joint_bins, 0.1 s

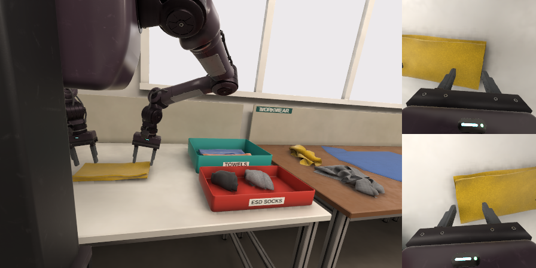R joints 59 40 -89 94 -64 -18 139, 428 -118 874, 0 17 -99, 2 99 17, 62. L joints 60 37 -89 92 -65 -17 137, 431 106 874, -1 -17 -99, 2 98 -17, 62. Torso joints 859. Base. Camera -341 -193 1191, 95 -21 -23, -20 -98 7

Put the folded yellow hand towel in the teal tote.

127 127 127 126 130 128 126 143 126 127 127 125 130 128 126 143 128 128 128 128
